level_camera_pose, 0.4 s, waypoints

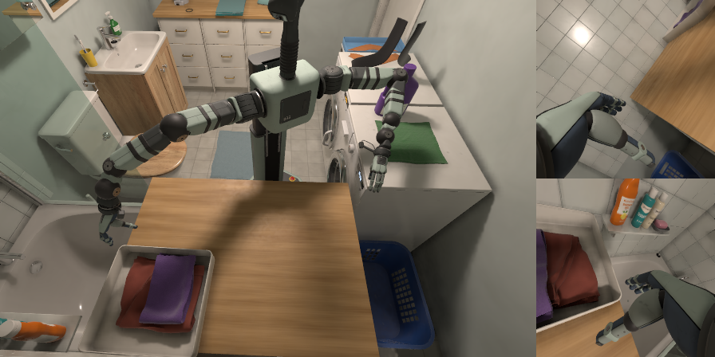R -522 848 360, 34 94 -9, -82 24 -52, 81, tips 12 -11 103, 18 89 104, 3 90 105, -11 90 102. L 428 861 594, -12 90 -42, 26 43 86, 81, tips 12 10 103, 18 -89 104, 3 -89 106, -10 -90 102. Base. Camera 1821, 0 81 58, 100 0 0
R369712340534594491418524448081t500500500i500500500m500500500r500500500 L607715398488590458526543586081t500500500i500500500m500500500r500500500 B500500500

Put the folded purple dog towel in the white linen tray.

R367712344542588479412535468081 Lt500500501r500501500
